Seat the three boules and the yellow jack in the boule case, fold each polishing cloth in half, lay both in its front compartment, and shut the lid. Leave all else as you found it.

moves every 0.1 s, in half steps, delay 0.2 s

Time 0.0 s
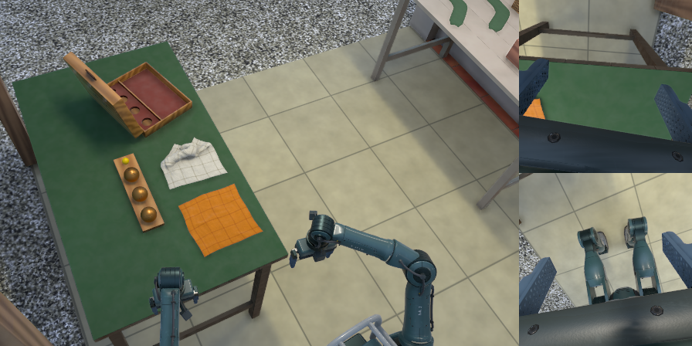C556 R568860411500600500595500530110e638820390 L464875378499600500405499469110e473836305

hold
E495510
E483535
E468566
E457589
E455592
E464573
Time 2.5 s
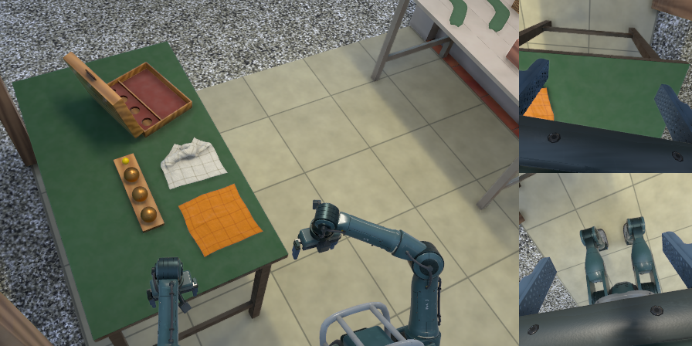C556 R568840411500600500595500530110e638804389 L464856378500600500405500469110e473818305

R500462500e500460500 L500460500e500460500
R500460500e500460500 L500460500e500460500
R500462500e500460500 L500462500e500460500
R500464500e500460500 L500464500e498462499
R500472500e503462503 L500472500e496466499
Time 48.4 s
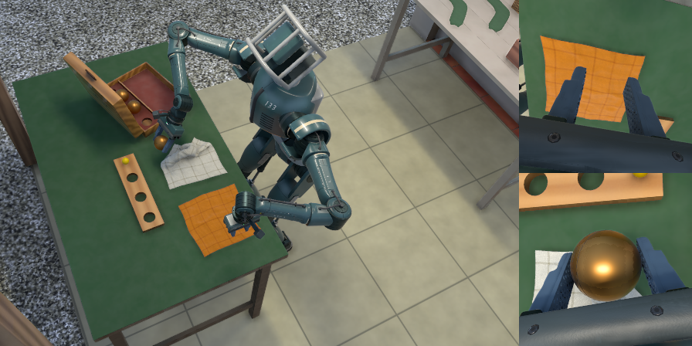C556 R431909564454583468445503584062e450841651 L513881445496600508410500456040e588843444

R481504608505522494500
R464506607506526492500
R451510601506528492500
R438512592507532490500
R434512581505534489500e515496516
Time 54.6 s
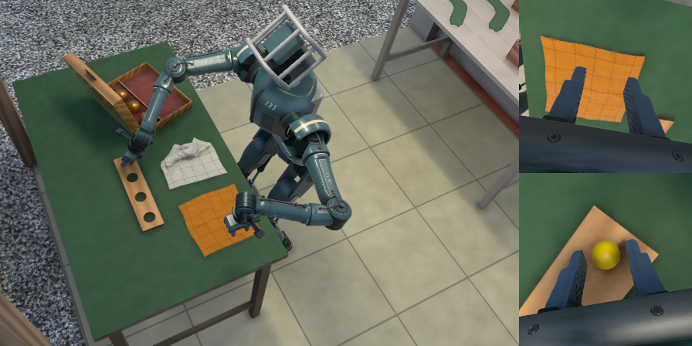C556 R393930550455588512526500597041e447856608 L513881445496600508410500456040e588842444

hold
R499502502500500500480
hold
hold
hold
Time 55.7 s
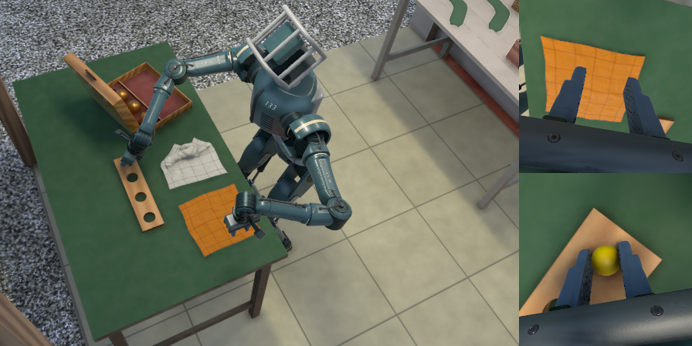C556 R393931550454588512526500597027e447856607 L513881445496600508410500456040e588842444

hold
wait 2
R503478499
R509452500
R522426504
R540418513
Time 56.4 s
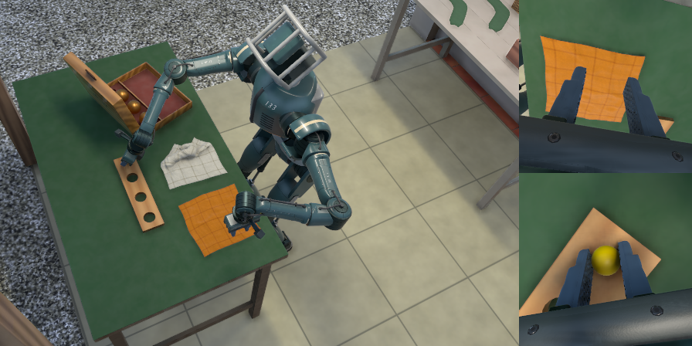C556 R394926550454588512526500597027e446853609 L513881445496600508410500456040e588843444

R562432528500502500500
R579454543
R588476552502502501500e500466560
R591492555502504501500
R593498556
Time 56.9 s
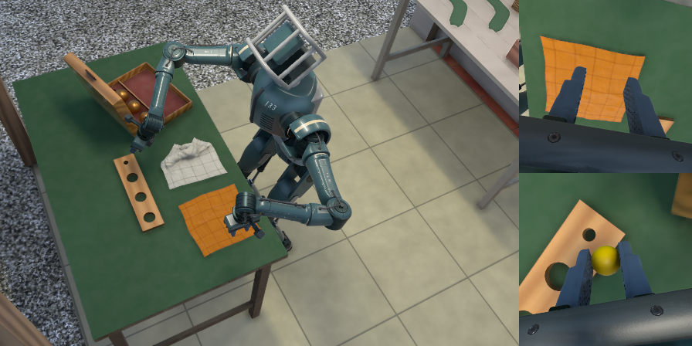C556 R409911558454588512526501596027e445841624 L513881445496600508410500456040e588843444

R593496556
R593496556500504500500
R593498556
R588498561
R580498568502504501500
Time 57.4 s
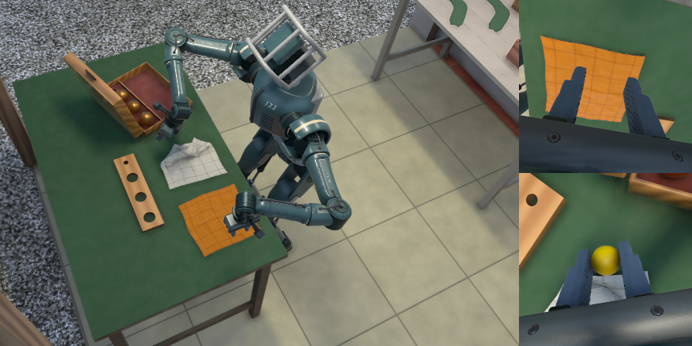C556 R434910573453587513529501596027e446839636 L513881445496600508410500456040e588843444

R557498583
R529498596502504501500e529498587
R489500597e544498606
R451502587502504501500
R428504576
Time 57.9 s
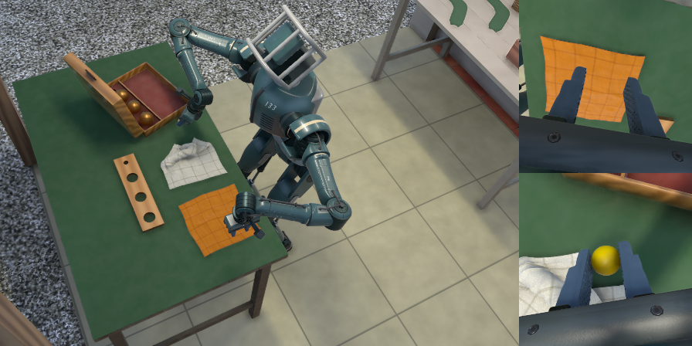C556 R449909595452587515531501595027e453839657 L513881445496600508410500456040e588843444

R418504569502502501500
R415502565
R413502565501502503500
R413502565
R413502565502502501500
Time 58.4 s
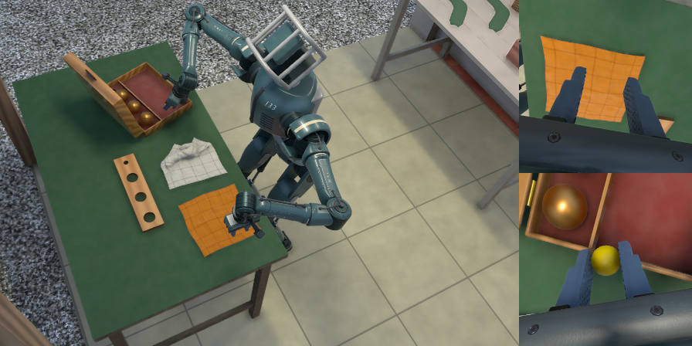C556 R428910615453587517533500594027e467843678 L513881445496600508410500456040e588843444

R413502565
R414502563499502502500e512496508
R416502564499502502500
R414502563501502503500
R413506560
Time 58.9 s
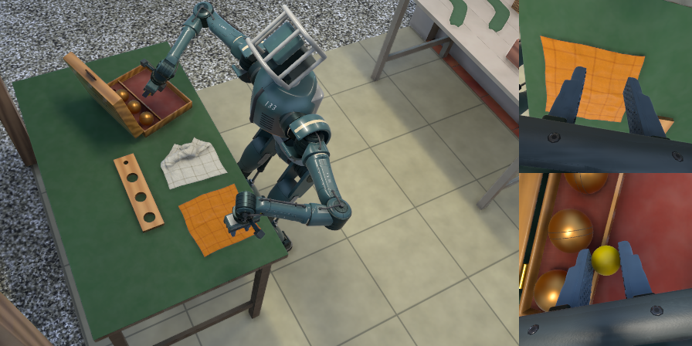C556 R404911632452586517535500594027e472843682 L513881445496600508410500456040e588843444

R410506552
R407510541
R405514527502502501500
R420516510
R443514499
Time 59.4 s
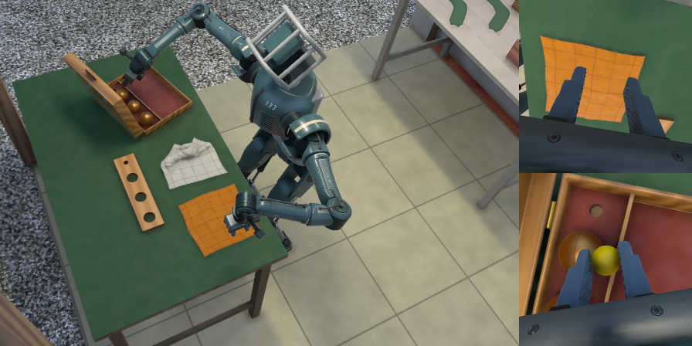C556 R379913647452586518536500593027e464843674 L513881445496600508410500456040e588843444

R470508497
hold
hold
hold
R491522505
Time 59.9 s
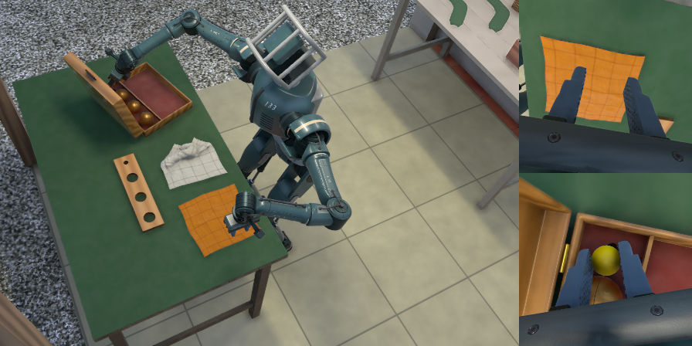C556 R369915648452586519536500593027e459844668 L513881445496600508410500456040e588843444

R484546510
R484558510
R487556509
R492544507
R497532501
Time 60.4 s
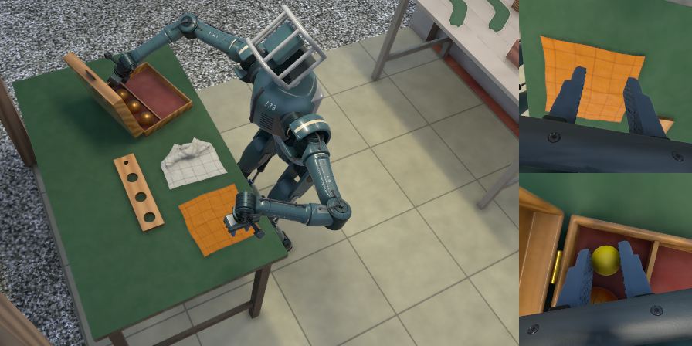C556 R366925650452586519537500593027e456849663 L513881445496600508410500456040e588843444

R500516500
R500510500
hold
hold
R497502501500500500500
hold
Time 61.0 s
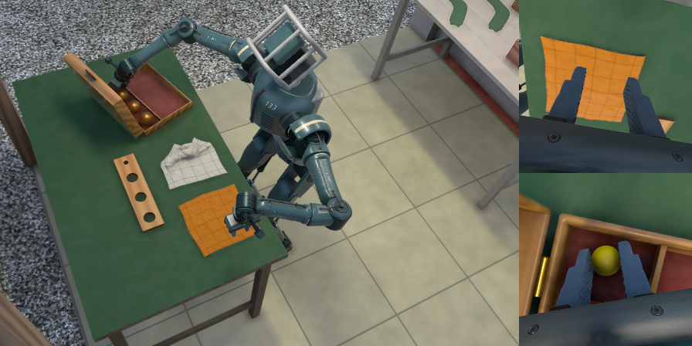C556 R365929650451585519537500593027e455850662 L513881445496600508410500456040e588843444

hold
hold
R500500500
hold
hold
hold
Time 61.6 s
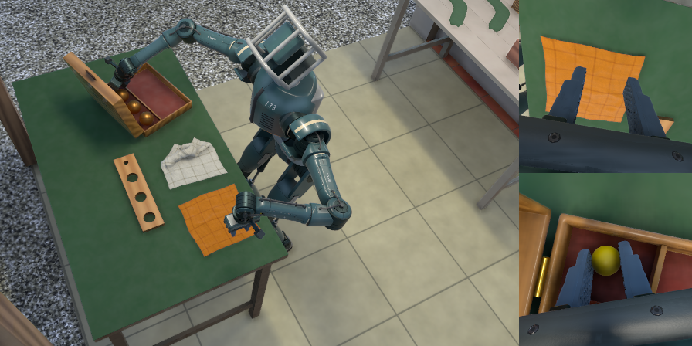C556 R365929650451585519537500593027e455850662 L513881445496600508410500456040e588843444

R500500500500500500510
R500500500500500500509
hold
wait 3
R503482499498500499500 L497518510
R506460496 L493540519498498499500
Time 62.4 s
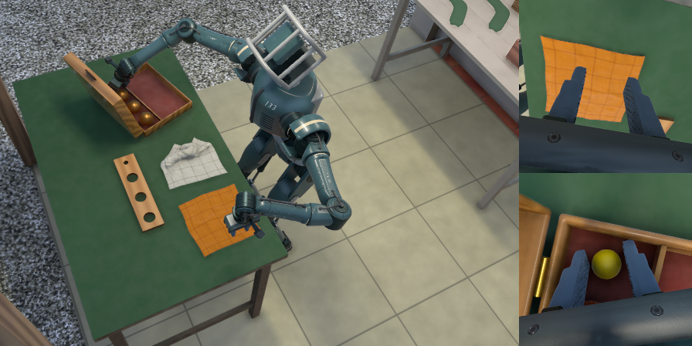C556 R365929650451585519537500593036e455850662 L513881445496600508410500456040e588843444

R512430494 L490560531496498498500
R516410494501500498504 L485576540495498497500
R532410489499502497500 L485584544495498497500
R553428479497504496500 L485584544496498498500
R573458469497508496500 L485584544496498498500
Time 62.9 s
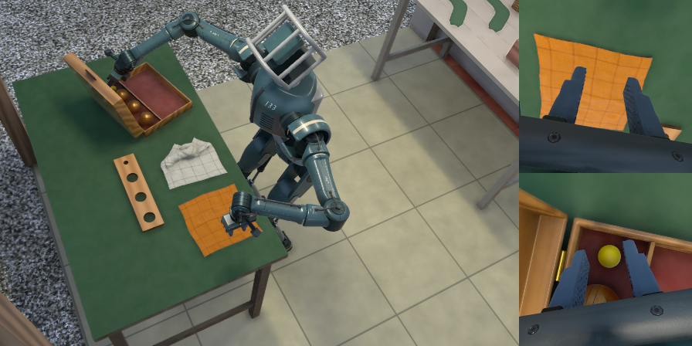C556 R368912649452586519537500593040e461843670 L510896453498600504411500455040e586845444

R590488461495510496500 L484580541495498497500
R598500459495510496500 L488566534
R600502459495510493500 L491546522498500499500e477506498
R600502459495510493500 L497522512
R601502458495510493500 L498506504
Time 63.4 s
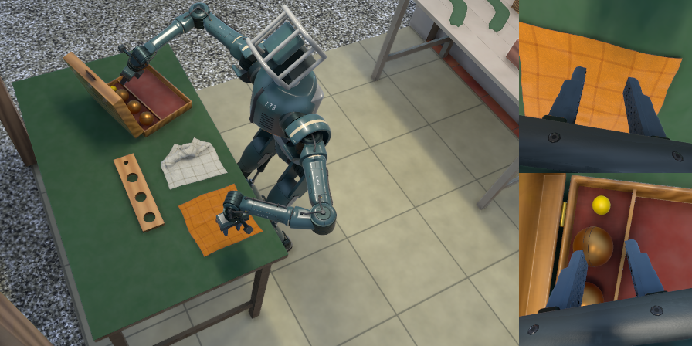C556 R394905638457588519544502590040e470843680 L506918464500600501411500454040e577849443

R600504455495510493500
R597504451495510493500
R591506444495512493500e491492491
R589508436493512492500e477486478
R582508427493512492500e463484462
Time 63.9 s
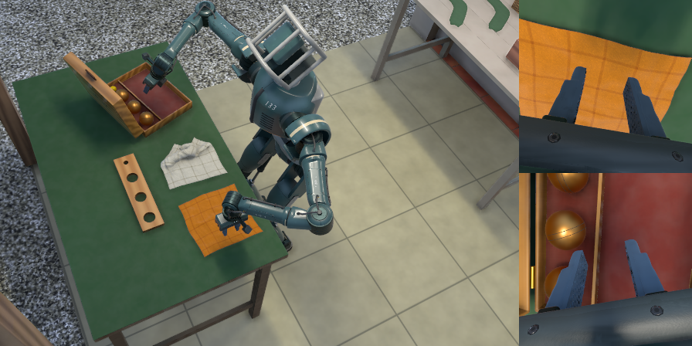C556 R418905627463591518552504586040e472843682 L506919464500600500411500454040e577849443

R574510420494512490500e451482450
R563510415494512490500
R557512410493512492500
R553514405493512492500 L500500500
R547512403493512492500e448490406
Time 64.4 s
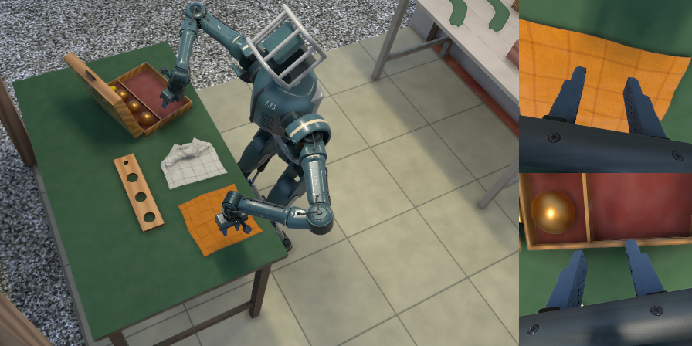C556 R439907603472595516562505578040e459839667 L506919464500600500411500454040e577849443

R544512404493512492500e455492405
R544512404493512492500e463500402
R545512402491512491500e470506406
R545512402491512491500e478510403
R543510403493512492500
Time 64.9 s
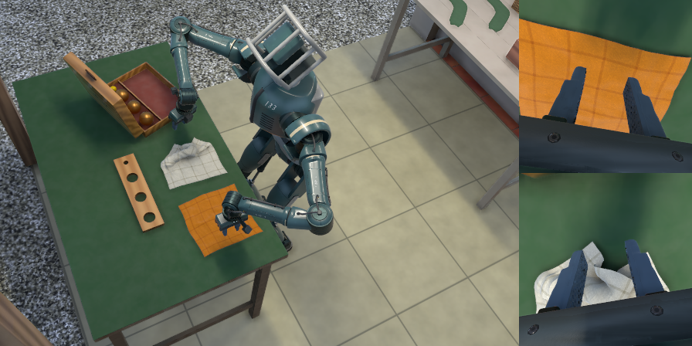C556 R452911577481597513571505570040e447838640 L506919464500600500411500454040e577849443

R544512404493512492500
R544512404492512494500
R543512403492512494500
R544510404493512492500
R544510404493512492500
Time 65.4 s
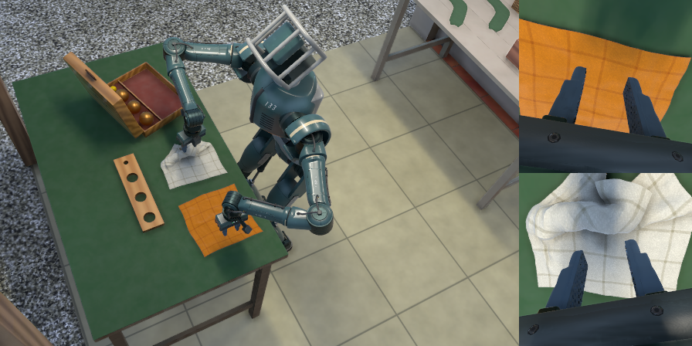C556 R463914553488599509579504562040e445843614 L506918464500600500411500454040e577849443

R543512403493512492500
R543512403492512494500e528514416
R543510403492510494500
R543510407492510494500
R534508425494510495500
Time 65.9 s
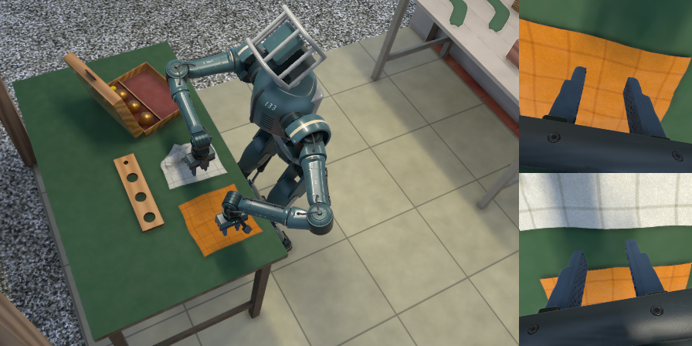C556 R475917526496600504586502552040e452848590 L506918464500600500411500454040e577849443

R523506447495506496500
R511504472
R504500491498502499500
hold
hold
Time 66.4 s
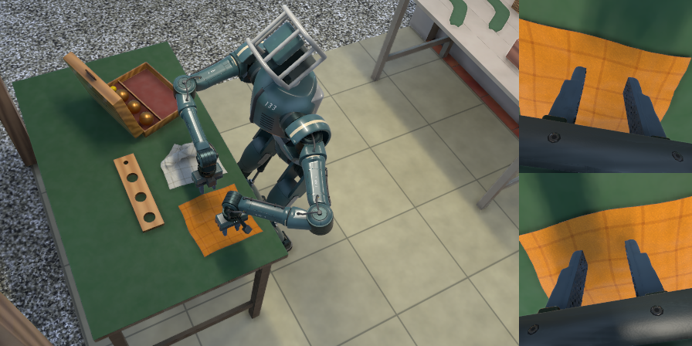C556 R482918510500600500589500546040e458851580 L506918464500600500411500454040e577849443

hold
hold
R499518502 L500518500
R499538506 L502538501
R500554509 L502554501
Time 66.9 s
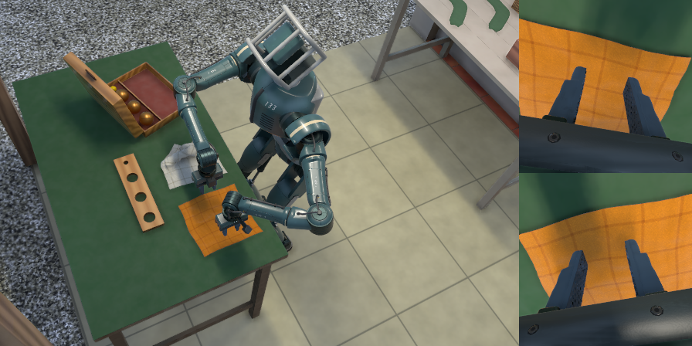C556 R482920511500600500589500546040e458852580 L506920464500600500411500454040e577850443

R500560509 L502558501
R499550506 L502548501
R501538503 L500536500
R502530501 L500530500
R500526500 L500526500
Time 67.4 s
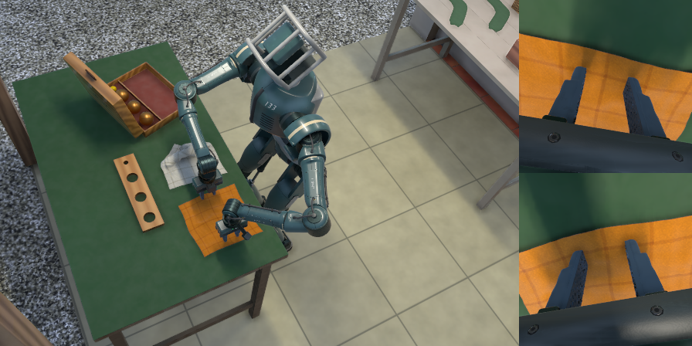C556 R482933512500600500589500546040e458859581 L507933464500600500411500454040e574854443

R500516500 L500514500
L500504500
hold
hold
L500506500
L498510499
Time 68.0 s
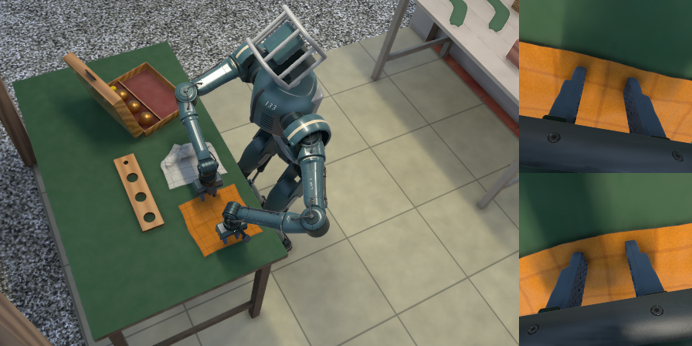C556 R482936512500600500589500546040e459860581 L507937465500600500411500454040e574855443

hold
hold
R500508500
R500510500500500500490 L499508497500500500490
R499510502500500500490 L499508497500500500490
R498510504501500498490 L500508496500500500490
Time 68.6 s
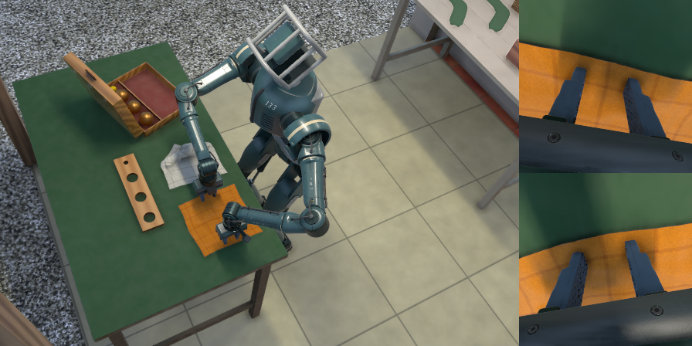C556 R482936512499600500589501546038e459860580 L507937465500600500411500454040e573855443

R496510503501500498490 L502508496500500500490
R496510505500500500490 L502508496500500500490
R497510505500500500490 L502508496501500498490
R498510504503500499490 L502508496501500498490
R496510503503500499493 L502508496500500500493
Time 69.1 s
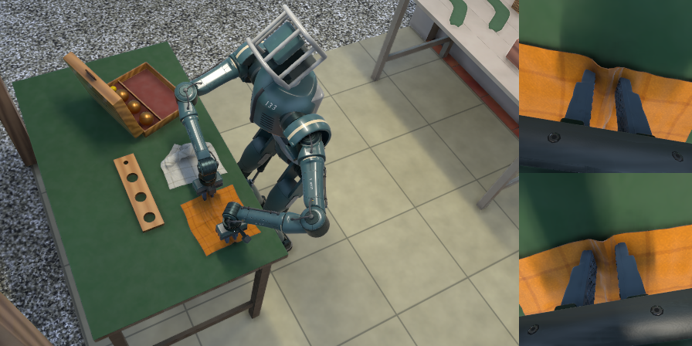C556 R482936513500600499589501546012e458860581 L507937464500600500411500454013e573855443

R498508504502500501494 L504506497500500500494
R498504504 L504502497
R496502503 L504500497501500498495
R498500504 L503498499
hold
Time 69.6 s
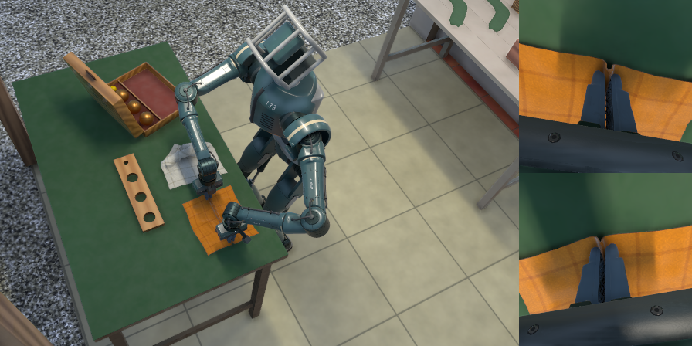C556 R482936513500600500589500546003e459860581 L507937464500600501411500454002e574855443

hold
hold
R493478501 L497478496498498499500
R489452499 L495452497e501478498
R482424496500498500500 L487424498
R474408494 L479408497500498500500
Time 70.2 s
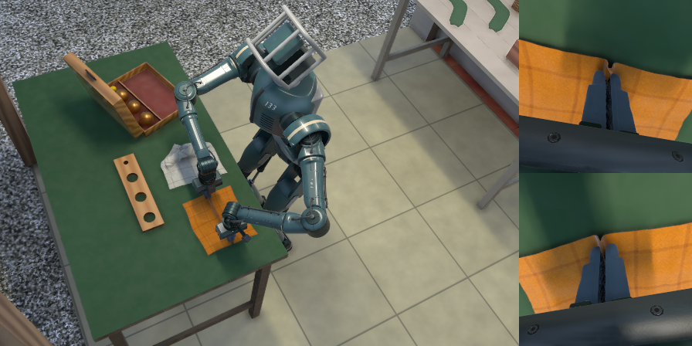C556 R481931512500600500589500546003e458857581 L506932464500600500411500453002e574853443

R458406491502498501500 L463406493
R442418487 L447416490498498499500
R430434484500498500500 L435432488498498499500
R434454486500498500500 L436454489500498500500
R462504495 L464504496500498500500
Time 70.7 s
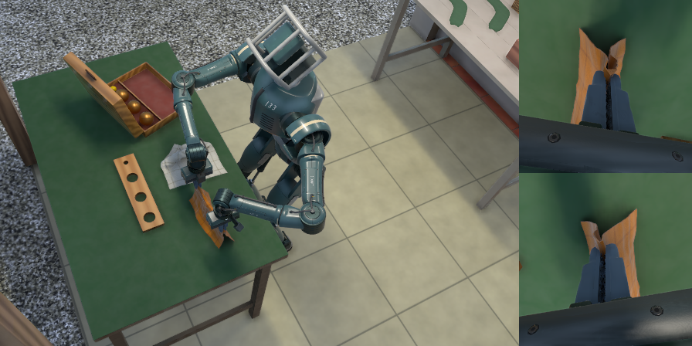C556 R468908509500600500588500548003e456846583 L494909462500600500412500452002e567847443

R498550504 L498550504
R526566515 L526566515e517512497
R544558524e496518509 L544558524e530510497
R552550530e494520513 L550552529
R552548530 L552550530
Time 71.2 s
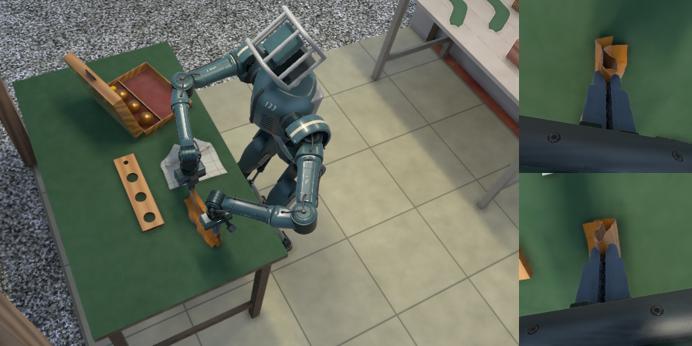C556 R468917511500600500587500549003e455850584 L495918464500600500413500451002e566849443

R552550530 L553550528
R551546527 L551546527
R544540524 L544540524
R535532519 L535532519
R527526518 L528526516
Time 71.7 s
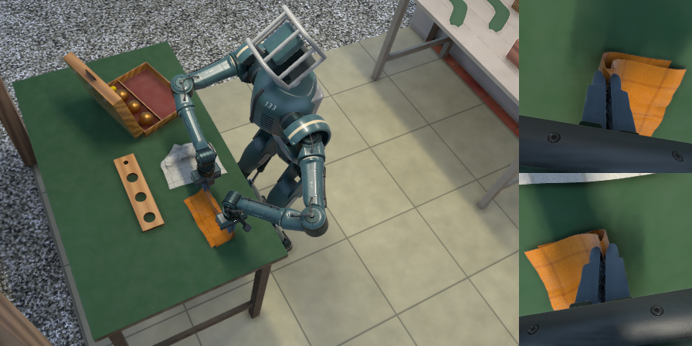C556 R483931519499600500587501548003e455857586 L510932472500600500413500451002e574854443

R526522515 L526522515
R516512508 L515512510
R505504503 L505506503
hold
hold
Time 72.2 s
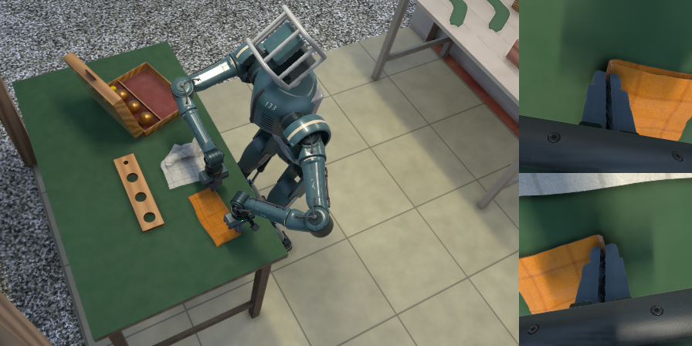C556 R487935522499600500587501548003e455859586 L514936475500600500413500451002e577855443

R500498500501498498519 L500498500500500500520
hold
R498496499500500500500 L498496499
L498496499
R500498500
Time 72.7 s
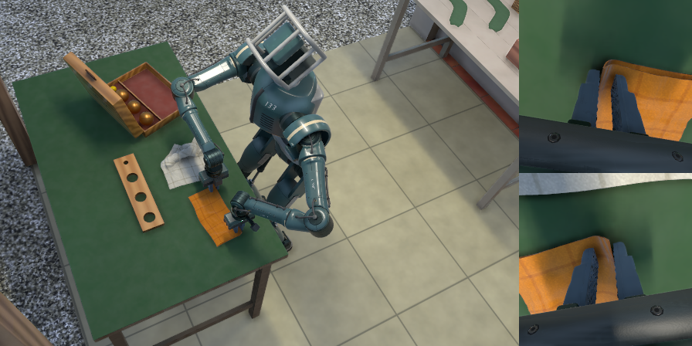C556 R487934522500600500587500549022e455859586 L514936475500600500413500451022e577855443

hold
hold
R500476500 L500476500e505484498
R497448501500500500518 L500448504500498500518
R485428508500492500500 L497428521500492500500
R467424517500482500500 L494424539500482500500
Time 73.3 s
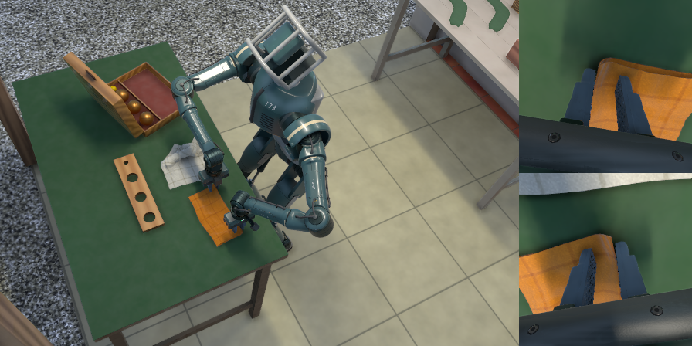C556 R487930522500600500587500549022e454855587 L514931475500600500413500451022e578852443

R448444528500472500500 L487446563501472498500
R436472536500466500500 L484472579501466498500
R432488540500464500500 L482486587501464498500
R432490538500462500500 L482490587500462500500e410504512
R436492536500462500500 L480492586500462500500e405504518
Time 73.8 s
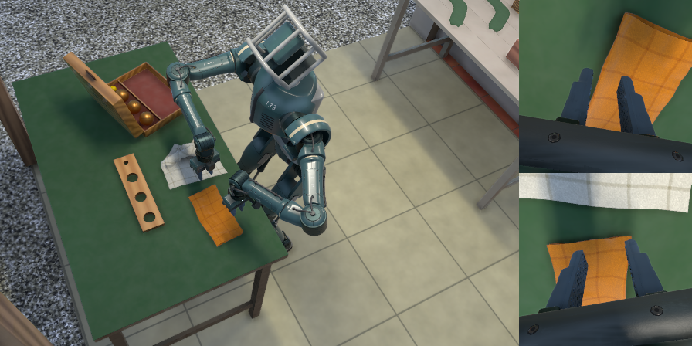C556 R475916529500600500574500567040e448848600 L510917490500600500426500432036e565851443

R439494530500462500500 L479494585500462500500e404508524
R440496527502462501500 L477496584500462500500e402508533
R444496524502462501500 L474498585500462500500
R447498521500462500500 L472498584502462501500
R448500519500462500500 L471498584502462501500
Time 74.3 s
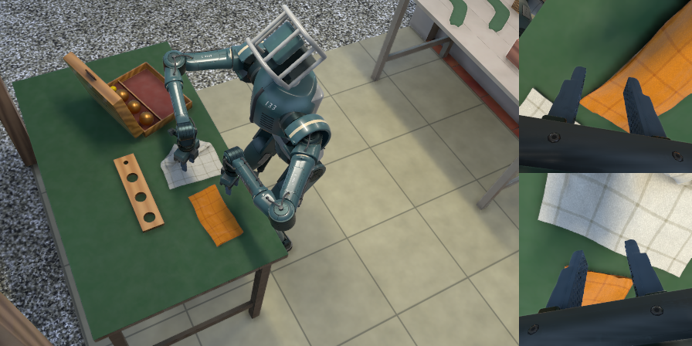C556 R458914538500600500545500589040e446846611 L504915514500600499454499411040e538853451

R454502518499462502500 L470500581500462500500
R456502517499462502500 L470502581501462498500
R461504517500464500500 L469504583502462501500
R463506517500464500500 L466504584502462501500
R468506516500462500500 L465506581500462500500
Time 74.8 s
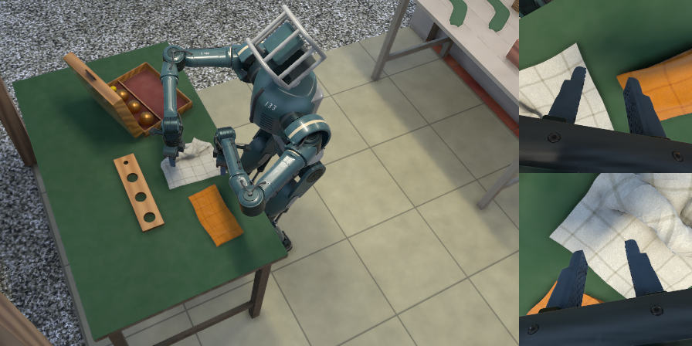C556 R444914543500600500507500600040e445847617 L495916540500600500493500400040e516858468

R471508515500462500500 L463508582500462500500e448510579
R472508516500462500500 L463508582502462501500e455508578
R474510516500462500500 L463508580502464501500e462510577
R479508512500468500500 L469508569500468500500
R484506510500476500500 L475506552499476502500
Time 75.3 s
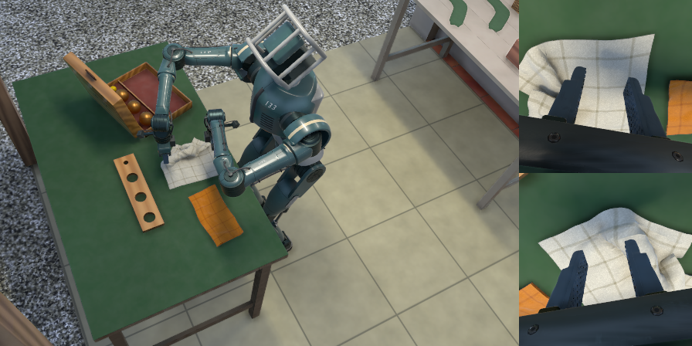C556 R436917547500600500472500596040e445848621 L485918562501600500528500404040e502861489

L487502527501486503500
R497500501501496503500 L497500507502496501500
hold
R500500500500500500500
R500502500500502500496 L500502500500500500496
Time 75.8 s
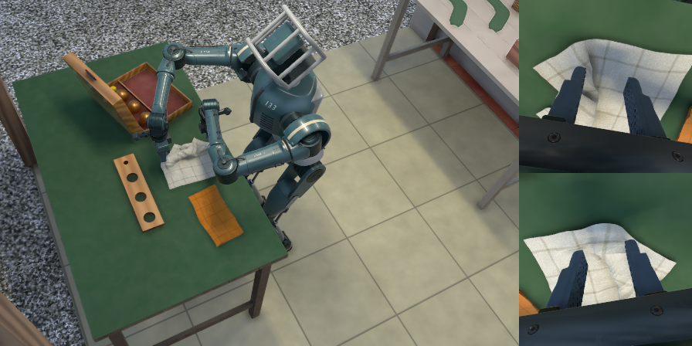C556 R433917549500600500461500592040e445848622 L482918570500600500540500408040e500862497

R503512499500508500500 L500512500
R505524498500514500500 L500524500
R507536499500522500500 L500536500500498500500
R509546500500528500500 L500546500
R509548500500528500500 L499546502500498500500
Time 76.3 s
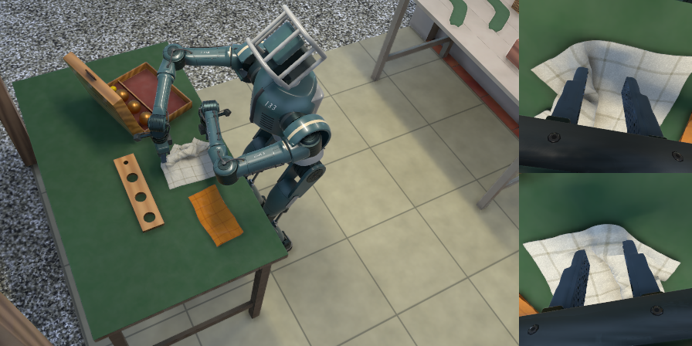C556 R434921549500600500468500595036e445851621 L482922570500600500540500408036e500865497

R507544499500526500500 L500544500500496500500
R507538499500518500500 L500538500
R504532500500508500500 L500534500
R500528500 L500528500
R500526500 L500526500
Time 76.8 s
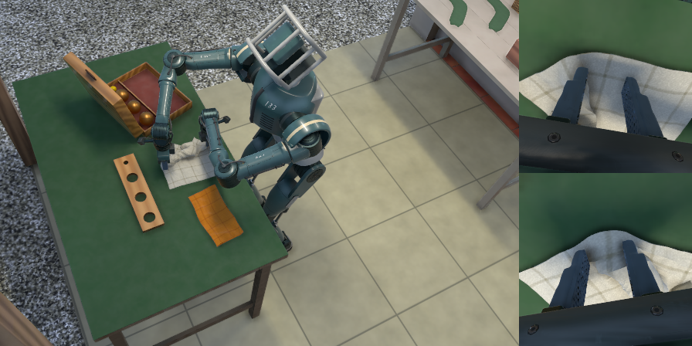C556 R436933548500600500489500599036e445857619 L482934570500600500542500409036e502871498

R500516500 L498516499
R500512500500500500490 L498508499500500500490
R500512500501500498490 L500508500500500500490
R497512501501500498490 L502508501500500500490
R496512503500500500490 L503508499499500497490e497496501
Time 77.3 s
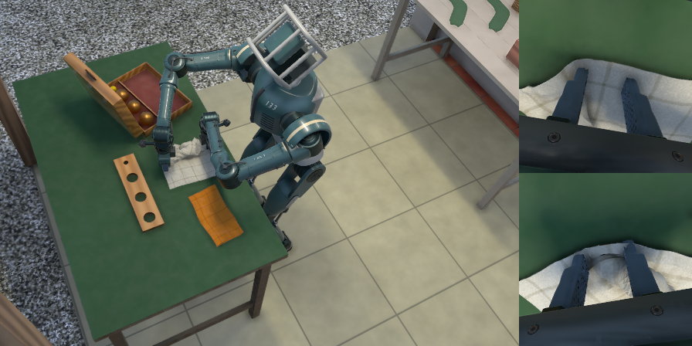C556 R436936548499600500490500599030e446858619 L482937570499600500542501409032e502872498

R496512503500500500490 L503508499499500497490
R496512503500500500490 L504508497499500497490
R497512501500500500491 L504508497499500497491
R499512502501500498495 L502508496498500499495
R499510502501500498495 L502508496498500499495
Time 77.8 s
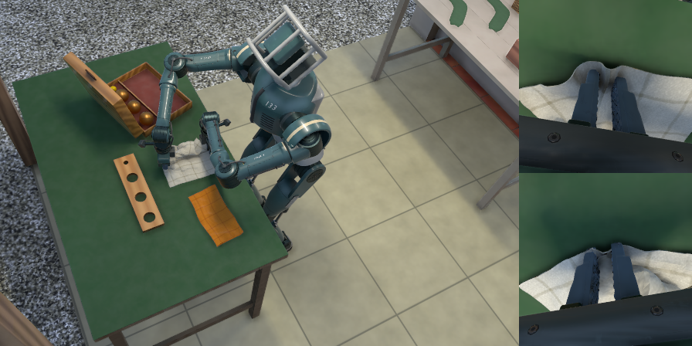C556 R436936548499600499490500599010e446858619 L482937570499600501542501409009e502871498

R499508502 L503504495
R499504502 L503500495
R499502502 L502500496
hold
hold
